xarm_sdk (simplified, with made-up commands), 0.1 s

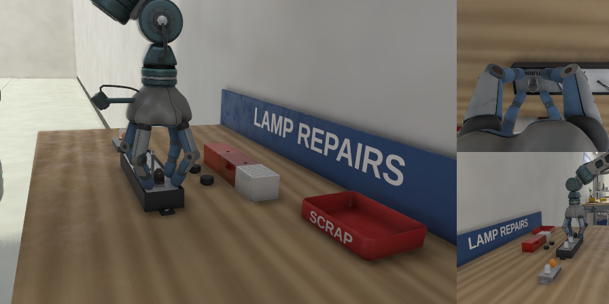R 468 -163 902, 0 0 -100, 67 74 0, 49, tips 0 -34 158, 34 0 157, 0 34 157, -34 0 157. Base. Camera 340 -815 1130, 36 90 -27, 93 -36 5
arm.set_servo_cartesian([468.0, -162.8, 901.8, -180.0, 0.0, 137.7])
arm.set_gripper_position(261)
arm.move_thumb(0.0, -34.4, 157.5)
arm.move_index(34.2, 0.0, 157.3)
arm.move_middle(0.0, 33.9, 157.1)
arm.move_ring(-33.9, 0.0, 157.3)
base.move(0.0, 0.0, 0.0)

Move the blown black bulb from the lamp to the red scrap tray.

arm.set_servo_cartesian([468.1, -162.7, 902.0, -180.0, 0.0, 137.7])
arm.set_gripper_position(220)
arm.move_thumb(0.0, -29.4, 157.5)
arm.move_index(29.2, 0.0, 157.4)
arm.move_middle(0.0, 30.0, 157.2)
arm.move_ring(-28.9, 0.0, 157.3)
